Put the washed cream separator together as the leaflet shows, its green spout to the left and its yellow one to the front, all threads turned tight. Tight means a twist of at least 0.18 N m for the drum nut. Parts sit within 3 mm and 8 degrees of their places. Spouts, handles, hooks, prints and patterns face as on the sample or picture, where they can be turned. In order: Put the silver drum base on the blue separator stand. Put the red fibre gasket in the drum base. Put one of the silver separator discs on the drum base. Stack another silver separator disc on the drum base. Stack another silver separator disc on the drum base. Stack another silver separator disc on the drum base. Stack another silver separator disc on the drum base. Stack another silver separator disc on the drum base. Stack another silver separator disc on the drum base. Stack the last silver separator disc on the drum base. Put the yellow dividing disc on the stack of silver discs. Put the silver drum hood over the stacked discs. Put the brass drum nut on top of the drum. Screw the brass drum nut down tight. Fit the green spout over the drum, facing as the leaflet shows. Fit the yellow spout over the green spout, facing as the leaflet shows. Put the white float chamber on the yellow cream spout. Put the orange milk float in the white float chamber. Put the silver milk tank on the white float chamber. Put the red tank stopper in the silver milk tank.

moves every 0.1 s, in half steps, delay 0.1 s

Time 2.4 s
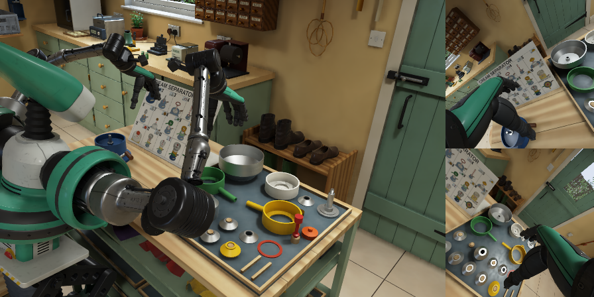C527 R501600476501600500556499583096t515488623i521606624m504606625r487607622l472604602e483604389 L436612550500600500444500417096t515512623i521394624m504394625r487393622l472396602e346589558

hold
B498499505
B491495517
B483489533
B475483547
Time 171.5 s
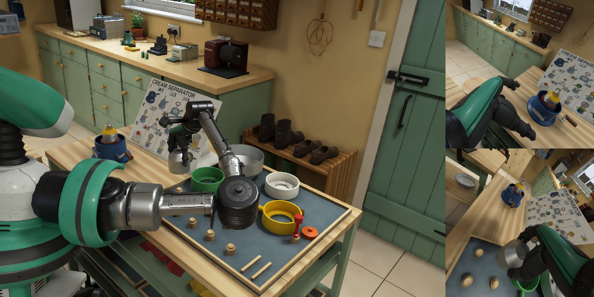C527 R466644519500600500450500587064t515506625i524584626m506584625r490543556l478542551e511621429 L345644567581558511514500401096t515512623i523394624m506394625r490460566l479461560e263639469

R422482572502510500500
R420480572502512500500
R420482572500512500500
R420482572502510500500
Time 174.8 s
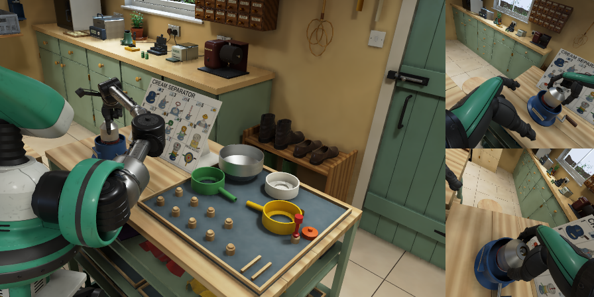C527 R394654585497600499477500597064t515506625i524584626m506584625r490543556l478542551e450616493 L345644567581558511514500401096t515512623i523394624m506394625r490460566l479461560e263639469

R500510500t500505500i500498500m500498500
Rt500499500i500501500m500501500
Rt500499500i500502500
Rt500498500i500502500m500502500
Rt500498500i500502500m500502500
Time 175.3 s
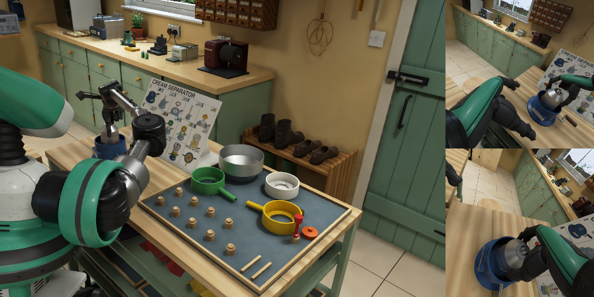C527 R394655585497600500477500597068t515504624i524587625m506587625r490543556l478542551e450616492 L345644567581558511514500401096t515512623i523394624m506394625r490460566l479461560e263639469

Rt500495500i500506500m500507500r500499501l500499501
Ri500507500m500507500r500499502
Rr500498506l500499504
Rr500499504l501499504
Rm500501500r500497504l501499506
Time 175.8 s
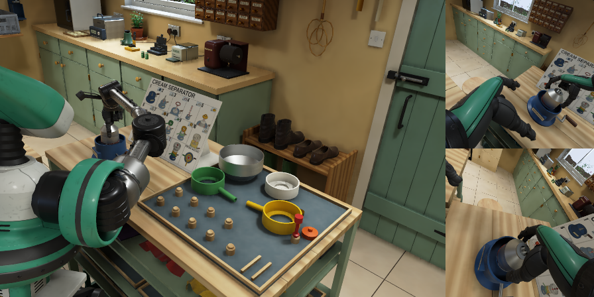C527 R394655585497600500477500597080t515499624i524594626m506594625r490541561l478540554e450616492 L345644567581558511514500401096t515512623i523394624m506394625r490460566l479461560e263639469

Rr500498503
Rr500499503l500499504
Rl500500502
Rr500500502
R500494500r500501502
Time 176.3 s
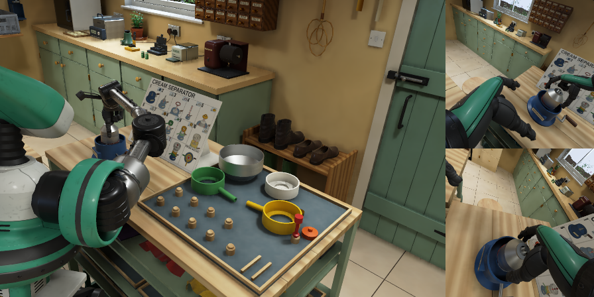C527 R394655585497600500477500597081t515499624i524594626m506594625r490539564l478539559e450616492 L345644567581558511514500401096t515512623i523394624m506394625r490460566l479461560e263639469

R500472500
R504446496t500503500i500498500m500497500
R526432487t500508500i500492500m500492500
R553436474t500512500i500489500m500488500
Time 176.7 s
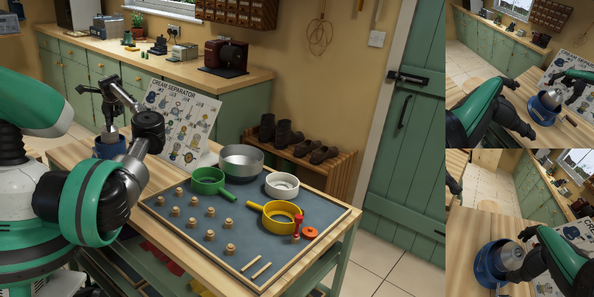C527 R396646584497600500477500597074t515502624i524591626m506591625r490540566l478539559e451612492 L345644567581558511514500401096t515512623i523394624m506394625r490460566l479461560e263639469

R579460462t500512500i500489500m500488500
R597488453498502498500t500511500i500489500m500489500e599492465
R604504451t500503500i500495500m500495500e603498453
R602510449t500503500i500496500m500497500
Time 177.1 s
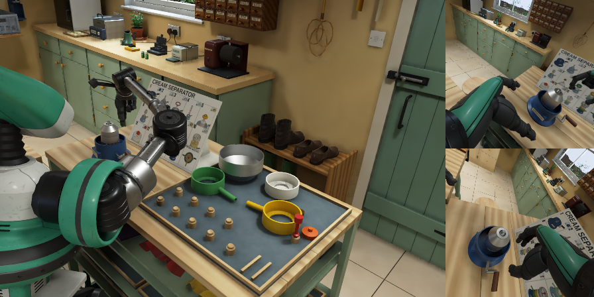C527 R412641577497600500478499597049t515515624i524578626m506578625r490540566l478539559e465610487 L345644567581558511514500401096t515512623i523394624m506394625r490460566l479461560e263639469

R602514449t500503500
R602514449498502500500t500505499i499496499m500496499
R602514449t500501500i500499500m500499500
R602514451t500501500e570512430
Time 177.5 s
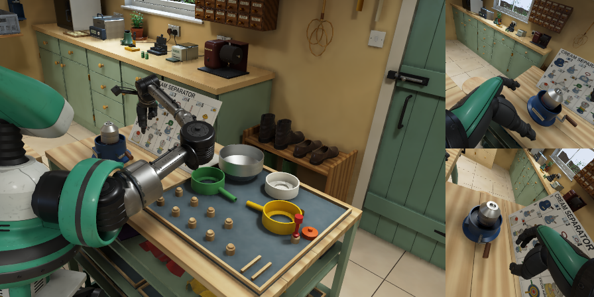C527 R437644564497600500479499598041t515518624i524575625m506575625r490540566l478539559e489614472 L345644567581558511514500401096t515512623i523394624m506394625r490460566l479461560e263639469

R602514451498502500500t500499500
R602512451
R602510451
R602512451500502498500
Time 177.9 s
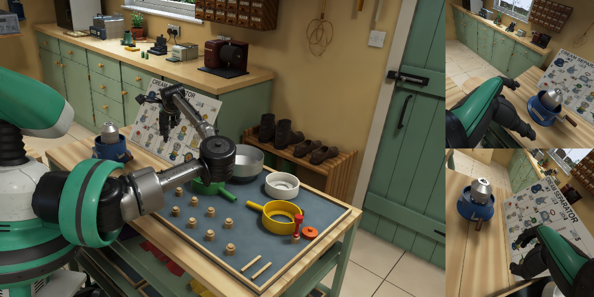C527 R456646555497600500480500598043t515518624i524576626m506575625r490540566l478539559e499616460 L345644567581558511514500401096t515512623i523394624m506394625r490460566l479461560e263639469

R600512451
R600512451e530510427
R600512451498502500500e524508429
R599510453e518510437
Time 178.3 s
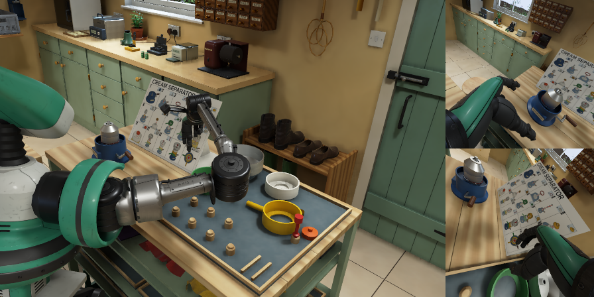C527 R480649543498600500481499598043t515517624i524576626m506575625r490540566l478539559e508620440 L345644567581558511514500401096t515512623i523394624m506394625r490460566l479461560e263639469

R601510453498502498500
R602512451
R600514451500502500500
R599510453500502500500
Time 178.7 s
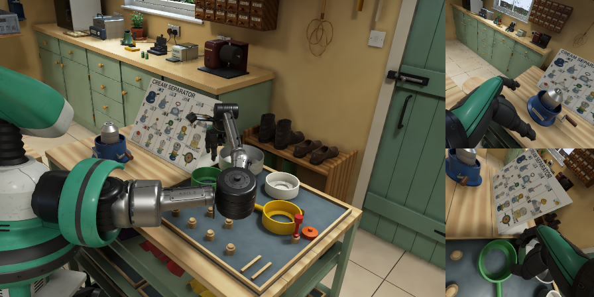C527 R502652532499600500482500598043t515517624i524576626m506575625r490540566l478539559e511623427 L345645567581558511514500401096t515512623i523394624m506394625r490460566l479461560e263639469

R601510453
R601512453500502498500
R600512451500504498500
R600510451
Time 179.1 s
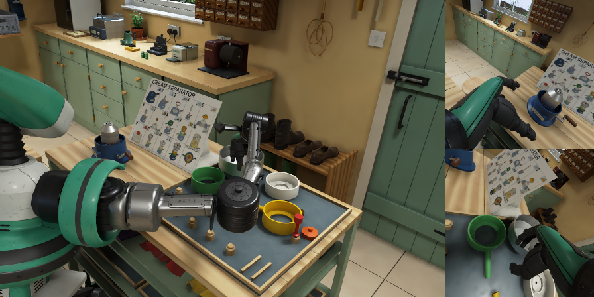C527 R524655521499600500484500599043t515517624i524576626m506575625r490540566l478539559e511624419 L345644567581558511514500401096t515512623i523394624m506394625r490460566l479461560e263639469

R602510451
R601512453
R601514453500502500500
R599516453
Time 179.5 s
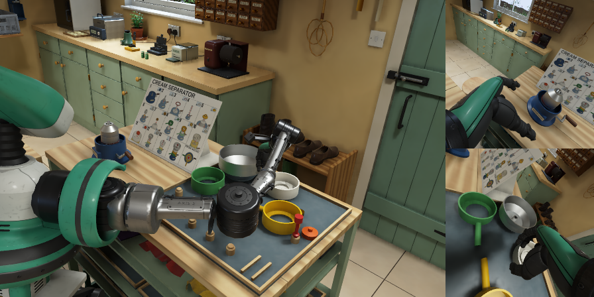C527 R543657512499600500484500599043t515517624i524576626m506575625r490540566l478539559e511624417 L345644567581558511514500401096t515512623i523394624m506394625r490460566l479461560e263639469

R599522453500502498500
R595528455
R583540461
R567548470
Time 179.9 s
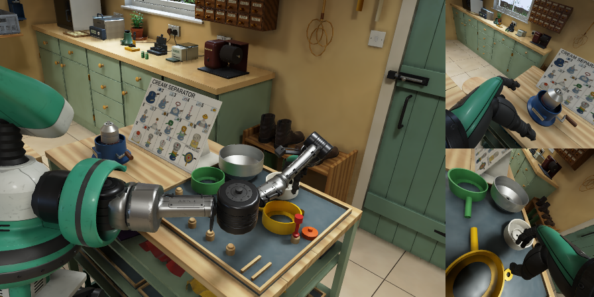C527 R565664501499600500486500599043t515517624i524576626m506575625r490540566l478539559e511625423 L345644567581558511514500401096t515512623i523394624m506394625r490460566l479461560e263639469

R543546481
R520536491500502498500
R506520496
hold
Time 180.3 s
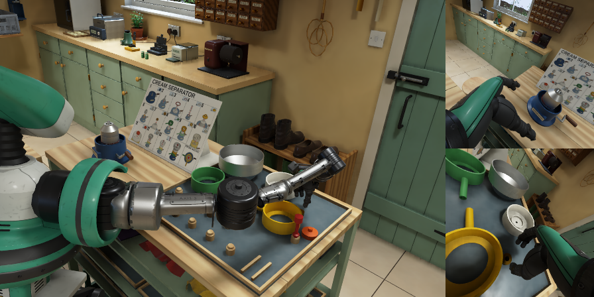C527 R571671498500600500486500599043t515517624i524576626m506575625r490540566l478539559e511626426 L345644567581558511514500401096t515512623i523394624m506394625r490460566l479461560e263639469

hold
hold
hold
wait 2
R498516494
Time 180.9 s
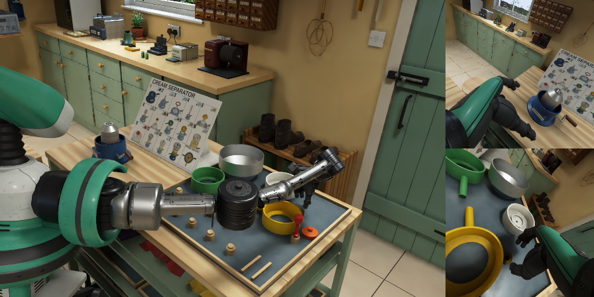C527 R571672498500600500486500599043t515517624i524576626m506575625r490540566l478539559e511626426 L345644567581558511514500401096t515512623i523394624m506394625r490460566l479461560e263639469

R498532490500500502500
R498540490
R500540496
R500532500
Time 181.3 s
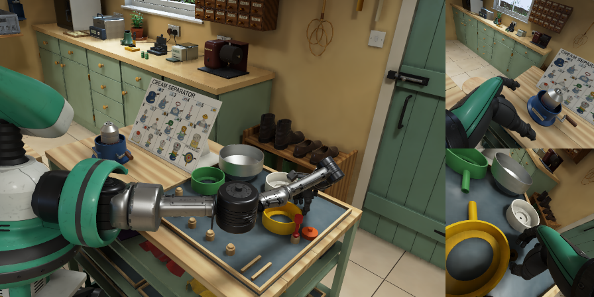C527 R571678496500600500486500599043t515517624i524576626m506575625r490540566l478539559e511627424 L345644567581558511514500401096t515512623i523394624m506394625r490460566l479461560e263639469

R498522500
R498510500
R500506498498500500500
Rt500505500i500495500m500495500
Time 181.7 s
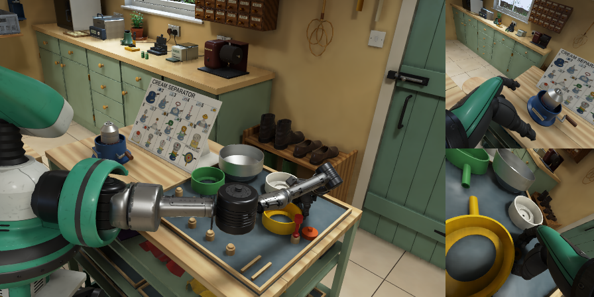C527 R571682497500600500487500599043t515518624i524576626m506575625r490540566l478539559e511629425 L345644567581558511514500401096t515512623i523394624m506394625r490460566l479461560e263639469

hold
Ri500494500
Rt500504500i500494499m500495500
Ri500493499m500495500
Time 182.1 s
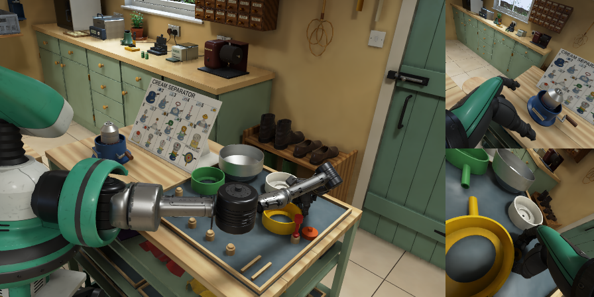C527 R571681497499600500487500599034t515522624i524572626m506570625r490540566l478539559e511629425 L345644567581558511514500401096t515512623i523394624m506394625r490460566l479461560e263639469

Rt500503500m500495500
Rt500503500i500496500m500496500
Rt500503500i500497500m500496500
Rt500504500i500496500m500496500
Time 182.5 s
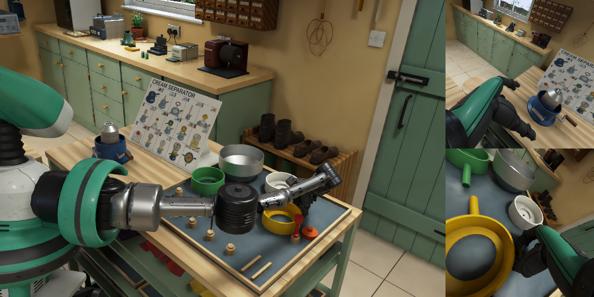C527 R571682496500600500487500599026t515524624i524566625m506564625r490540566l478539559e511629425 L345644567581558511514500401096t515512623i523394624m506394625r490460566l479461560e263639469

Ri500501500m500496500
Rt500499500m500496500
Rt500505499i499498499m500499499
Rt501511498i499495499m500497498r500500497l501500498
Rt501517496i499493499m500495498
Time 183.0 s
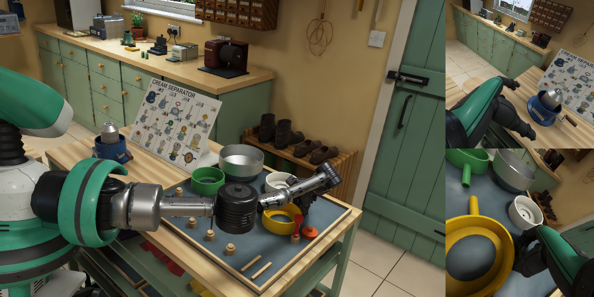C527 R571682496500600500487500599025t515524624i524566625m506562625r490540566l478539559e511629425 L345644567581558511514500401096t515512623i523394624m506394625r490460566l479461560e263639469

Rt501515497r500500497l501500497
Ri499493498r500500497
Rt501514497r500500497l500500498
Rr500500497l500500498
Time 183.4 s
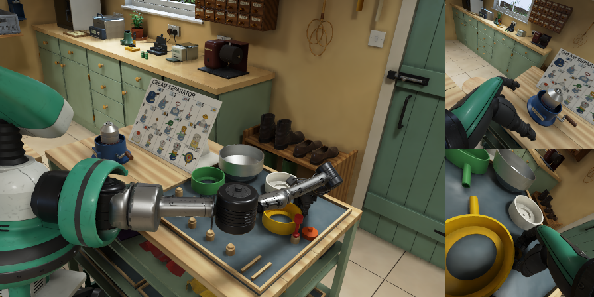C527 R571682496500600499487500599023t515526624i524565625m506561625r490540562l479540556e511629425 L345644567581558511514500401096t515512623i523394624m506394625r490460566l479461560e263639469

Rm500495498r500500497l500500498
R500496500
R500478500r500501498l500501498
R494454502
